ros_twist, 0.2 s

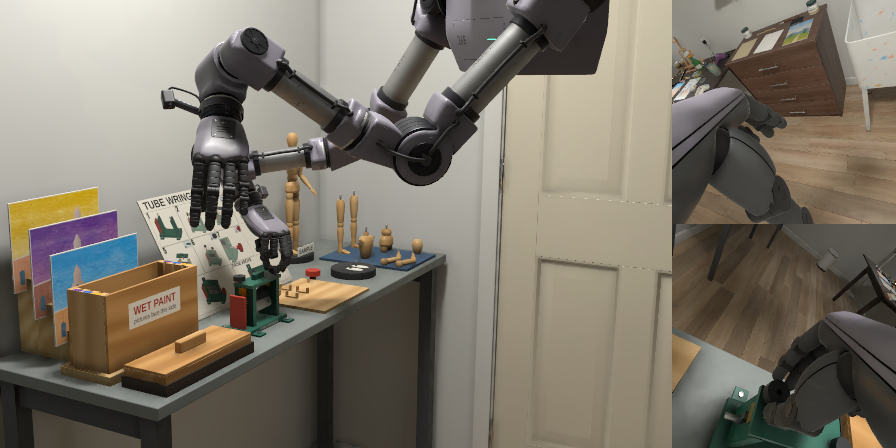R 359 -427 128, 0 0 -100, -57 82 0, 22, tips 15 27 125, 22 65 125, 5 63 125, -11 40 65, -27 38 59. L 598 197 373, 12 -2 -99, -13 -99 0, 96, tips 15 12 123, 26 -105 124, 5 -106 125, -16 -106 122, -40 -102 103. Base. Camera 760 1426 601, -28 -94 -20, -96 28 0

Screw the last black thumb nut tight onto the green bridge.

right_twist: {linear: {x: 0.000, y: 0.000, z: 0.000}, angular: {x: 0.00, y: 0.00, z: 0.00}}
right_gripper: {position: 0.005}
right_thumb: {thumb_x: 0.004, thumb_y: 0.039, thumb_z: -0.009}
right_index: {index_x: -0.002, index_y: -0.013, index_z: -0.001}
right_middle: {middle_x: 0.000, middle_y: -0.016, middle_z: -0.003}
right_ring: {ring_x: 0.000, ring_y: 0.000, ring_z: 0.000}
right_little: {little_x: 0.000, little_y: 0.000, little_z: 0.000}
left_twist: {linear: {x: 0.000, y: 0.000, z: 0.000}, angular: {x: 0.00, y: 0.00, z: 0.00}}
left_gripper: {position: 0.096}
left_thumb: {thumb_x: 0.000, thumb_y: 0.000, thumb_z: 0.000}
left_index: {index_x: 0.000, index_y: 0.000, index_z: 0.000}
left_middle: {middle_x: 0.000, middle_y: 0.000, middle_z: 0.000}
left_ring: {ring_x: 0.000, ring_y: 0.000, ring_z: 0.000}
left_little: {little_x: 0.000, little_y: 0.000, little_z: 0.000}
cmd_vel: {linear: {x: 0.000, y: 0.000}, angular: {z: 0.00}}
